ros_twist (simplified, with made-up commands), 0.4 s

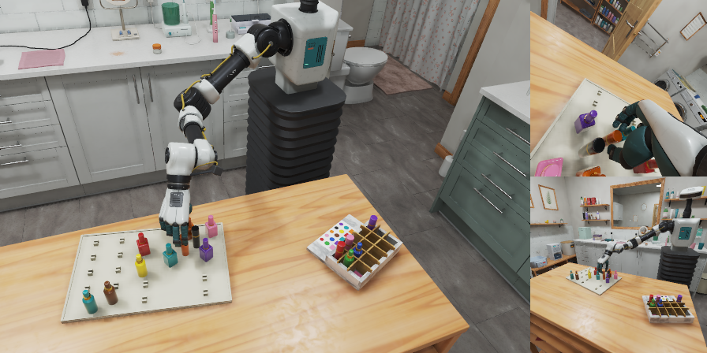R 469 -632 88, 3 -2 -100, 89 -45 4, 30, tips 15 24 124, 23 69 125, 6 70 125, -10 40 66, -22 39 59. Base. Camera 1196 -789 923, -67 37 -64, 44 90 6

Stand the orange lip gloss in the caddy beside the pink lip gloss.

twist: {linear: {x: 0.001, y: 0.000, z: -0.007}, angular: {x: 0.00, y: 0.00, z: 0.00}}
gripper: {position: 0.030}
thumb: {thumb_x: 0.000, thumb_y: 0.000, thumb_z: 0.000}
index: {index_x: 0.000, index_y: 0.000, index_z: 0.000}
middle: {middle_x: 0.000, middle_y: 0.000, middle_z: 0.000}
ring: {ring_x: 0.000, ring_y: 0.000, ring_z: 0.000}
little: {little_x: 0.000, little_y: 0.000, little_z: 0.000}
cmd_vel: {linear: {x: 0.000, y: 0.000}, angular: {z: 0.000}}
